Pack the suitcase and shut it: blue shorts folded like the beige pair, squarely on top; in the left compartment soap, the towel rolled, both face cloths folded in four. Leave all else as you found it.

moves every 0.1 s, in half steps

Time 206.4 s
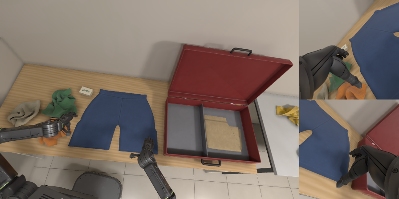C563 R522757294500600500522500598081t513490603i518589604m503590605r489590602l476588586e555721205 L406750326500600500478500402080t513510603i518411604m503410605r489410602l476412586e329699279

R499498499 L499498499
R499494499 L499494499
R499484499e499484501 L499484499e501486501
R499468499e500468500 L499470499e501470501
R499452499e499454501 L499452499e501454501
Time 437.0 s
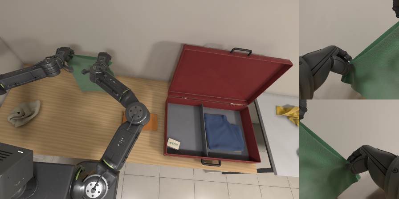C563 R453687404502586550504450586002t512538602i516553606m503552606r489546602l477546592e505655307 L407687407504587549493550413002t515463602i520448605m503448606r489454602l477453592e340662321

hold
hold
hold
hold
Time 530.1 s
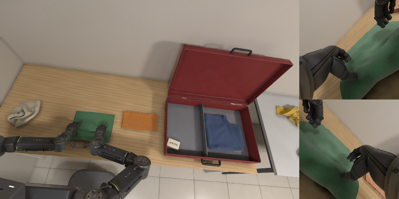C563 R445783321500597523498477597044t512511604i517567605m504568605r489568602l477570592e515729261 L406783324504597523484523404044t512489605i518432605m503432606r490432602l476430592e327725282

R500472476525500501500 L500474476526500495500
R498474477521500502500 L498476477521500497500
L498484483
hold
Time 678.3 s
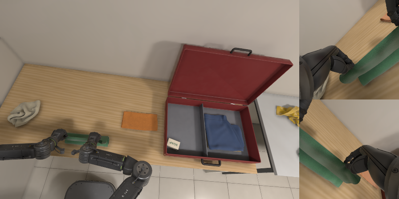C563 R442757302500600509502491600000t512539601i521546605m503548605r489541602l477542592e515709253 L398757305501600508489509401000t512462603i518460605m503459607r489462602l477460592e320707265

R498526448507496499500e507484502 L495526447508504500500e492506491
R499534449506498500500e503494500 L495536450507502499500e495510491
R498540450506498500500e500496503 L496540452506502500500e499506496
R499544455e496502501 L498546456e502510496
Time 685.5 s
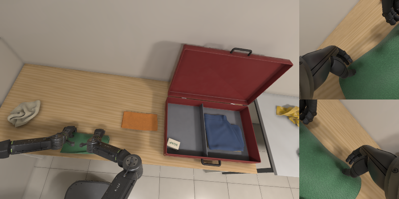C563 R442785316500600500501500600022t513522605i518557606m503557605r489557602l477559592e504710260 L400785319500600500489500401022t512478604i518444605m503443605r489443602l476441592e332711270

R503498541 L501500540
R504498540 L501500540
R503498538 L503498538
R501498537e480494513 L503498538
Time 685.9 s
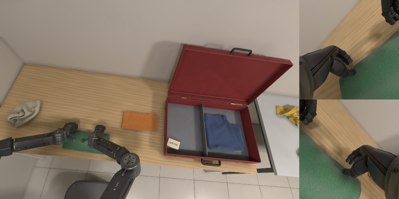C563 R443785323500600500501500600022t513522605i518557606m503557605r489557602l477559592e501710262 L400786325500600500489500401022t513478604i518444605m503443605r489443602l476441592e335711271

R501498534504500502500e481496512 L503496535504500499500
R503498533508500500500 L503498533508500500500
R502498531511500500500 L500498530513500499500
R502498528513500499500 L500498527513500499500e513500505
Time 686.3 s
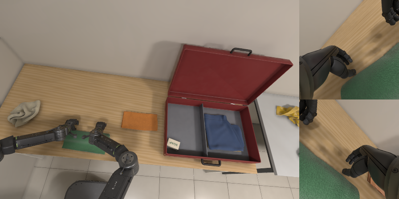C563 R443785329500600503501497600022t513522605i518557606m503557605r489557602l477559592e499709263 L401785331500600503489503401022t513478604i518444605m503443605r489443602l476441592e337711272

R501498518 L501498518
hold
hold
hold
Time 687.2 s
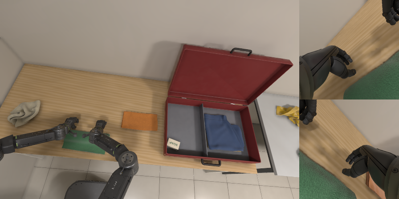C563 R443783331500600505501495600022t513522605i518557606m503557605r489557602l477559592e499709263 L401783334501600506489506401022t513478604i518444605m503443605r489443602l476441592e337710273

R502476460494500500500 L496476463493500501500
R499482443494500500500e527486491 L495482447
R497488429494500500500 L496488433494500500500
R495494423493500501500 L496494428494500500500
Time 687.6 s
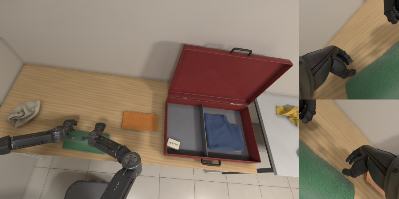C563 R443780323500600503501497600022t513522605i518557606m503557605r489557602l477559592e503706262 L400780326500600503489503401022t513478604i518444605m503443605r489443602l476441592e333708272

R496500425494500500500 L496500430
R496504433 L497504438e482502489
R498508442 L497508446
R498508450 L498510456499500501500
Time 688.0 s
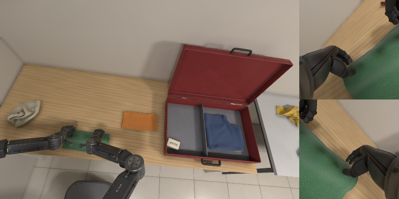C563 R443780312500600500501500600022t513522605i518557606m503557605r489557602l477559592e507708259 L399780316500600501489501401022t513478604i518444605m503443605r489443602l476441592e329709270

R499508466 L498508469
R498504480
hold
hold
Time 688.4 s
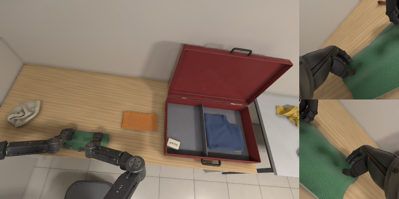C563 R442781308500600500501500600022t513522605i518557606m503557605r489557602l477559592e508709258 L399781312500600500489500401022t513478604i518444605m503443605r489443602l476441592e328710269

hold
R500508497 L500506497
R500516497 L500516497
R500526497 L500522497
R500526500e490508504 L500524500
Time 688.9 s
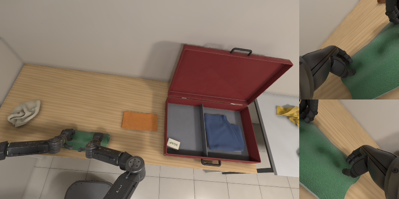C563 R442784308500600500501500600022t513522605i518557606m503557605r489557602l477559592e507710258 L399783312500600500489500401022t513478604i518444605m503443605r489443602l476441592e328711268

R501520510 L500516508
R502510523 L501508518
R502502531 L502502528
R501500537 L502500531
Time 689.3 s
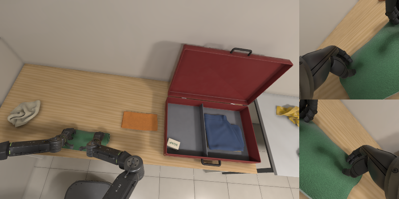C563 R442786311500600500501500600022t513522605i517556605m503556605r489557602l477559592e505710259 L399786315500600500489500401022t513478604i518444605m503443605r489443602l476441592e330712269

R501498537 L502500531
R503498538 L502498531
R503498535 L502498531e516492512
R503498538 L502498531
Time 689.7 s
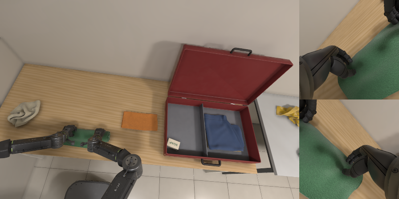C563 R443786317500600500501500600022t513521605i517556605m503556605r489557602l477559592e503710260 L399786320500600500489500401022t513478604i518443605m503443605r489443602l476441592e332711270

R503500538 L502500531t500499500
R503500538 L503498533
R501500537 L502498531
R503498535e480494513 L500498533
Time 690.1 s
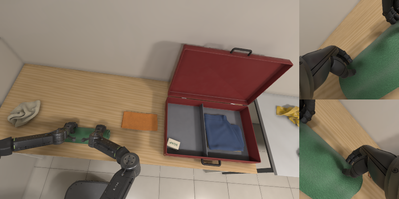C563 R443786323500600500501500600022t512522605i518556605m503556605r489557602l477559592e501710262 L400786326500600500489500401022t513478604i518443605m503443605r489443602l476441592e335710272

R503498535t500501499e478492515 L502500531
R503500535 L502500531
R501498534506500500500 L500498530504500499500
R502498531508500500500 L500498527507500499500
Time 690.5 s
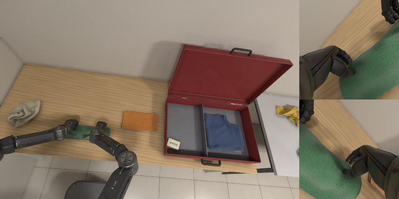C563 R444786330500600500501500600022t512522604i518556605m503556605r489557602l477559592e498708264 L400786331500600500489500401022t513478604i518443605m503443605r489443602l476441592e337710273

R500498527511500500500 L502498526511500498500
R500498524511500500500 L502500523513500499500
R501498516510500499500t501501501 L501500516
R501498507
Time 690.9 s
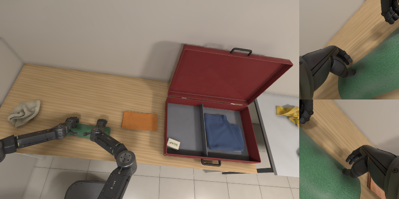C563 R444786334500600506501494600022t513522604i518556605m503556605r489557602l477559592e496710264 L400786335501600506489506401022t513478604i518443605m503443605r489443602l476441592e338711273

Rt500500501
hold
hold
hold
R500490497t500498500i500502500m500502500r500502500l500502500 L496488498500502500500t499503500i500497500m500497500r500497500l500497500
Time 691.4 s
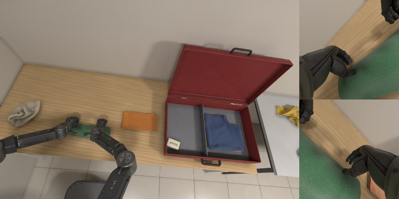C563 R444786334500600507501493600022t513522605i518557605m503557605r489557602l477559592e496710264 L400786336501600507489507401022t513478604i518443605m503443605r489443602l476441592e339712273

R499480496t500494500i500506500m500506500r500506500l500506500 L493478498t499505500i500496500m500496500r500496500l500496500
R499470496 L492468500501504499500
R496468496 L490466498501504499500t500504500e484478504
R496468496 L486466497500504500500t500501500e481474503
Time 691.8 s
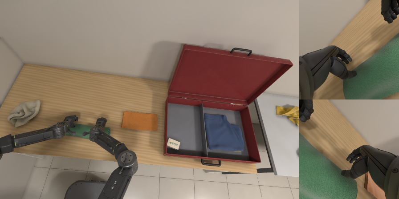C563 R444782334500600507501493600033t513517605i518562606m503562605r489563602l477565592e497708264 L399781336501600507487507401031t512483604i518440605m503440605r489439602l476438592e336709273

R492470494r500501500 L479466495500506500500t500502500i500497500m500497500r500497500l500497500
R488476492t500494500i500506500m500506500r500506500l500506500 L468468492500516500500t500507500i500492500m500492500r500492500l500492500
R482480492501502501500t500488500i500512500m500512500r500512500l501509500 L454470491500526500500t500509500i500490500m500490500r500490500l501492500
R478486491 L441472486500534500500
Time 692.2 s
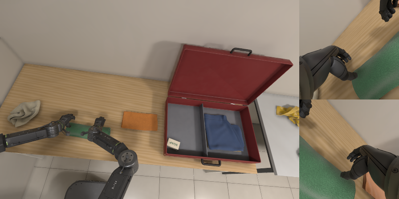C563 R442778333500600507501493600048t513510605i518570606m503570605r489571603l477572592e498706265 L394776335502600507477507403045t512489605i518432605m503431605r489431602l477430592e330705272

R475488490 L431472484500536500500l500496499
R471492489l500503499 L427472483500538500500
R471492489501502499500e481498509 L427474483500538500500e440446473
R472494490e478498509 L429476482500540500500
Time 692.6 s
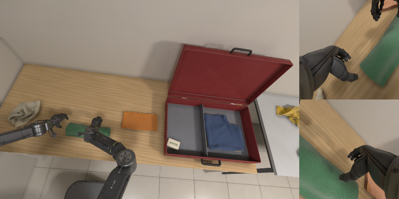C563 R437777332500600508502492600057t513505605i518574606m503574605r489575602l478575592e496707266 L382772333503600507457507410050t512492604i518429605m503429605r489429602l477427591e318698267

R472494490503502500500t500496500i500504500m500504500r500504500l499504498e480500508 L431476482499540499500t500502500i500498500m500498500r500498500l500498500
R472498490t500491500i500509500m500509500r500509500l500506498 L436478480497540500500t500507500i500493500m500493500r500493500l500494499
R471500489503502500500t500487499i500513499m500513500r500511500l499511495 L443482479497538500500e475440488
R472502490 L447484478500538500500e482450492
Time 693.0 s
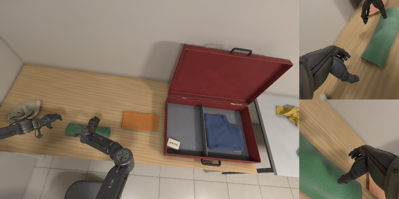C563 R432777331500600509503491600078t512494605i518585605m503584605r489584603l477581589e493707267 L372769330504600505438506422062t512498605i518423605m503423605r489423602l476421590e312688264

R471502492r500506500l499506497e473508506 L451486480500538500500e478472485
R471504492501502501500l499504498e473508506 L454488480501538501500e471504472
R469504493501504501500 L457486477500538500500e465530459
R469506490 L457490474500540500500e465540456
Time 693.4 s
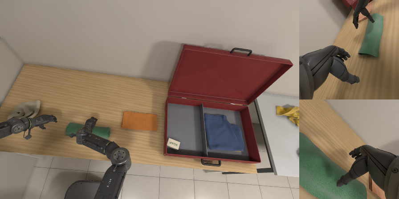C563 R427778330500600510505490599081t512491604i518588605m503588605r489588602l476586587e489708268 L364768327505600504423506436064t512499604i518422605m503422605r489422602l477421590e307686260

R469506490 L457488474501540499500
R471504492501502499500 L457488474501542499500
R472504493 L460488477501538499500
L471490483500528500500
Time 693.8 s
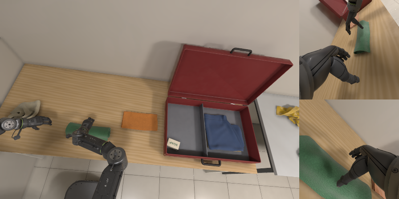C563 R422779329501599510506490599081t512491604i518588605m503588605r489588602l476587587e485710268 L357766323506600504411507455064t512499604i518422605m503422605r489422602l477421590e302691254

R490500495501502501500 L485494489500516500500
hold
hold
R501500499500500500500
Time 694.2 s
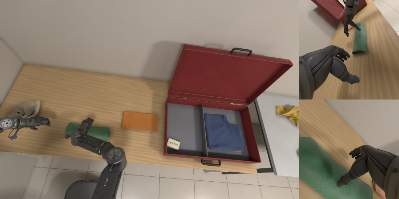C563 R421779329501599511507489599081t512491604i518588605m503588605r489588602l476587587e483710268 L356766322507600503409507459064t512499604i518422605m503422605r489422602l477421590e302692253

hold
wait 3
R503498497
L504498499
R504498499
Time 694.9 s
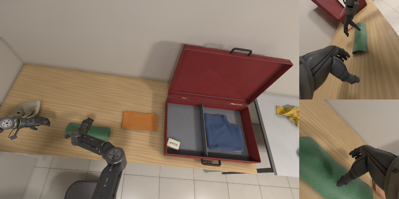C563 R421779329501599510506490599081t512491604i518588605m503588605r489588602l476587587e483710268 L356766322506600503409507459064t512499604i518422605m503422605r489422602l477421590e302692253

hold
hold
hold
R500506492494500500500t500499500m500501500r500501500l500501499
R499516487490500501500t500498500i500501500m500502500r500502500
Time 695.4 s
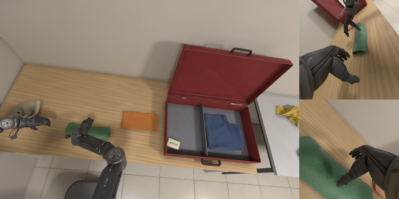C563 R422779329501600509506491599081t512491604i518588605m503588605r489589602l476586587e483710268 L356766322506600503409507459064t512499604i518422605m503422605r489422602l477421590e302692253

R498522483484500501500
R498526483483500502500
R498526486486500502500
R500528492490500501500
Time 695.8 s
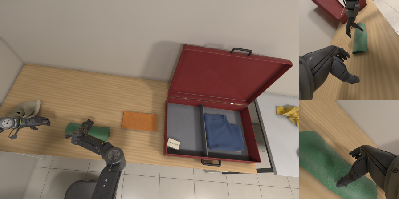C563 R421784326500600500506500600081t512490603i518589604m503589605r489591602l477585587e482712268 L356766322506600503409507459064t512499604i518422605m503422605r489422602l477421590e302692253

R502526496494500500500
R503526497494500500500
R502526496
R502526496t500508502i500497501m500497500r500497500l500497502
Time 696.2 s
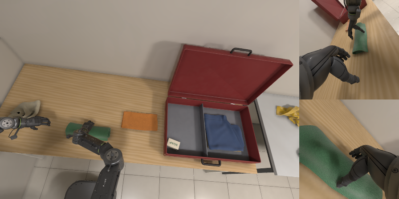C563 R421788326500600497506503600081t512490603i518589604m503589605r489590602l477585587e480714267 L356766322506600503409507459064t512499604i518422605m503422605r489422602l477421590e302692253

R500518497t500514502i500492501m500492500r500491500l500492504
R501510499t500516501i500488501m500488500r500488500l500489504
Rt500512500i500488500m500488500r500489500l500490503
Rt500510500i500490500m500488500r500489500l500490501
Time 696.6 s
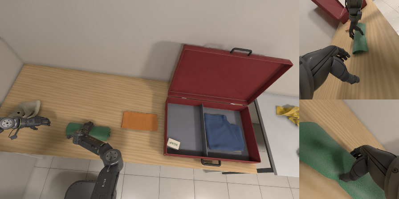C563 R421790326500600497507503600058t512506605i518575605m503577605r489578603l477573592e479715267 L356766322506600503409507459064t512499604i518422605m503422605r489422602l477421590e302692253

Rt500512500i500489500m500488500r500489500l500488500
R501498499t500514500i500489500m500488500r500489500l500489500
Rt500512500i500489500m500488500r500488500l500489500
Rt500511500i500488500m500488500r500488500l500495500
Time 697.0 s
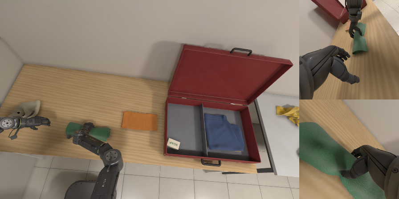C563 R421790326500600497507503600035t512516605i518564606m503564606r489564603l477560592e479715267 L356766322506600503409507459064t512499604i518422605m503422605r489422602l477421590e302692253

Rt501510500i500487500m500488500r500487500l500495500
Rt501513497i500492498m500496499r500493499l500498500
Rt503527491i500486496m500492497r500493499l500495500
R501500499503500500500t504537484i499481493m500490496r501494499l500495500
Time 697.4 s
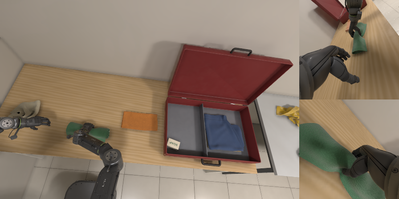C563 R421790326500600497506503600020t514524604i518556605m503556605r489555602l477556592e479715267 L356766322506600503409507459064t512499604i518422605m503422605r489422602l477421590e302692253

hold
Rt503530487
Rr500497500
R504502499r500497500l500499500
Rm501492498r500496500l500498500
Rt502528488i500484495e497496503
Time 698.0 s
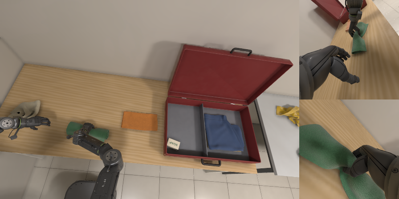C563 R421790326500600499506501600016t514526604i517555605m503554605r489553603l477552592e479715267 L356766322506600503409507459064t512499604i518422605m503422605r489422602l477421590e302692253

Rt502526489i500485496
Rt502525490i500486496m500493498r500496499
R501502499503500500500t501523491i501487496r501494498l500499500
Rt501520493i501488496m500494498
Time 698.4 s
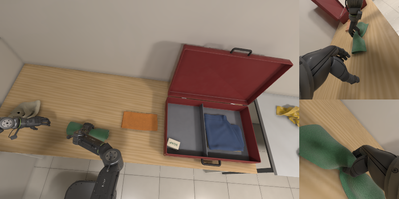C563 R421790326500600499506501600016t514525604i517554605m503554605r489552603l477551592e479715267 L356766322506600503409507459064t512499604i518422605m503422605r489422602l477421590e302692253

Rt500518494i500490497m501495498r501495498
Rt500516495i500491498m501496499l500499500
Rt499515496r500497499
Ri500492498m500496499
R504502499t499515496
Rt500518494i499491497
Rt501528489i499485495m500493497r500495498
Rt502533485i499482493m500491497
Rt502533485
hold
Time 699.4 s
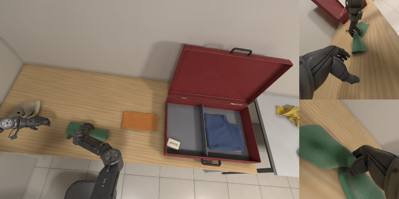C563 R421790326500600500506500600015t514525604i517554605m503553605r489550602l477550592e479715267 L356766322506600503409507459064t512499604i518422605m503422605r489422602l477421590e302692253

Rm501492497
Rl500499500
Rt502532485m501491497
hold
Ri500482494
Ri500482493
R503498497
R503488497t502533485i500481493l500499500
R504480499
R503474500
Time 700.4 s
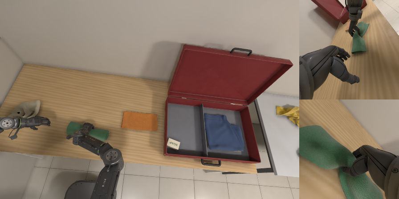C563 R421789326500600500506500600015t514526604i516554605m503552605r489550602l476549592e480714267 L356766322506600503409507459064t512499604i518422605m503422605r489422602l477421590e302692253

R501466499
R503456497t502531486i501482494
R506448497t502530487i501483494
R509444498t502529487l500499500e518468511
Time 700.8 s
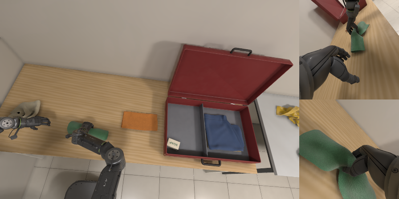C563 R421783326500600500506500600015t515526605i517553606m503552605r489550602l476549592e482711268 L356766322506600503409507459064t512499604i518422605m503422605r489422602l477421590e302692253

R509442498t501528488i500484494m500492497r501496499
R507442496t501527489
R506452497i499485494
R506468497t501526490i499485495
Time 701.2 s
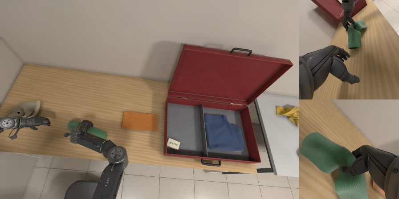C563 R422774326500600500506500600015t515525605i518553606m503552605r489551603l476549592e486706269 L356766322506600503409507459064t512499604i518422605m503422605r489422602l477421590e302692253

Ri499486495m501493497
hold
hold
R501498499t500526490
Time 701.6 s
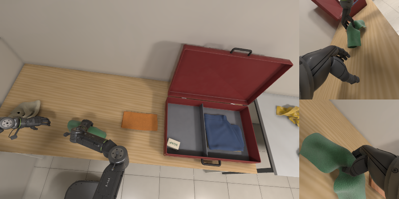C563 R422772326500600500506500600015t515525605i518554606m504552605r490550602l476549592e486706269 L356766322506600503409507459064t512499604i518422605m503422605r489422602l477421590e302692253

hold
Ri499485495
hold
hold
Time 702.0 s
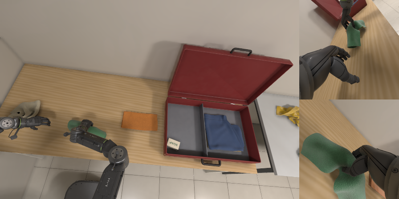C563 R422772326500600500506500600015t515525605i517554606m504552605r490550602l476549592e486706269 L356766322506600503409507459064t512499604i518422605m503422605r489422602l477421590e302692253

Rt501527489
hold
hold
hold
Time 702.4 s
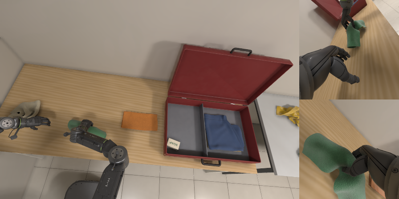C563 R422772326500600500506500600015t515525605i517554606m504552605r490550602l476549592e486706269 L356766322506600503409507459064t512499604i518422605m503422605r489422602l477421590e302692253

hold
hold
hold
hold
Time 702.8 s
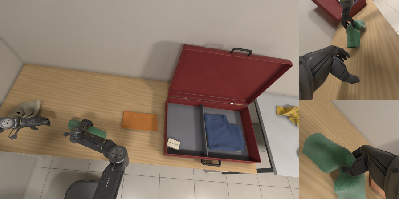C563 R422772326500600500506500600015t515525605i517554606m504552605r490550602l476549592e486706269 L356766322506600503409507459064t512499604i518422605m503422605r489422602l477421590e302692253

hold
hold
R492510491
R482522484
R477532478
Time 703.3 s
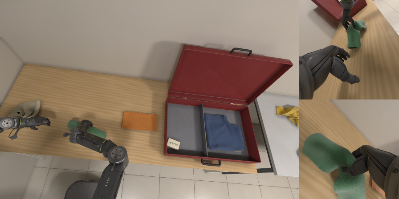C563 R421773326500600500506500600015t515525605i517554606m504552605r490550602l476549592e485707269 L356766322506600503409507459064t512499604i518422605m503422605r489422602l477421590e302692253

R475534476
R477532478
R477532478501498501500
R480530478
